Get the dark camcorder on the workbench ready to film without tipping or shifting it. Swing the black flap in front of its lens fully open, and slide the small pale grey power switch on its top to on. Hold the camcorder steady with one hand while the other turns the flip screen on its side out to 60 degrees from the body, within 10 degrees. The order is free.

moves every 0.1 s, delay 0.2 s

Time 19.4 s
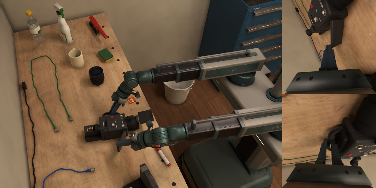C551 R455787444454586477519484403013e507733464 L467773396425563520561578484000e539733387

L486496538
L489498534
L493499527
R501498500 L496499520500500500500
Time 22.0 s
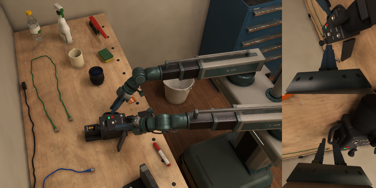C551 R457780447440574469519476405023e519733470 L467765412417551522550586488000e544733399

R519485539495501506540 L539494475501500502540
R517490534497501504540 L533496480500500501540
R513494524499501502540 L524497487500500501540
R508496513499500501532 L514498493500500500536
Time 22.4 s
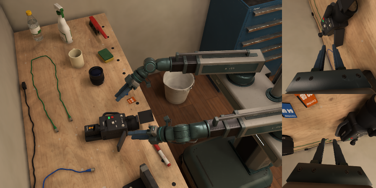C551 R463772462430562464521469407034e532733485 L484762400414546523545589489029e562733390

R504498505
hold
hold
hold
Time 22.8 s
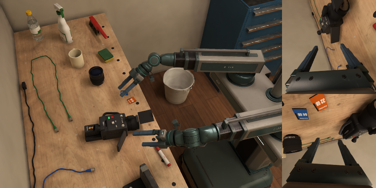C551 R467771469429560463521468408071e536733491 L490762396414545523544589489080e569733387

hold
hold
hold
hold
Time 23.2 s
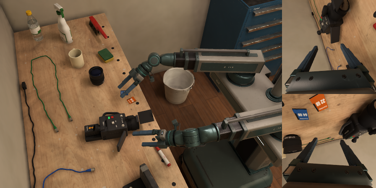C551 R467771469429560463521468408080e536733491 L490762396414545523544589489080e569733387

hold
hold
hold
hold
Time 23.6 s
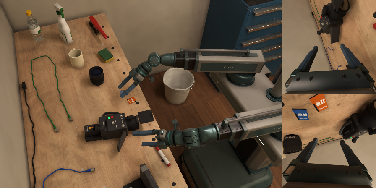C551 R467771469429560463521468408080e536733491 L490762396414545523544589489080e569733387

done
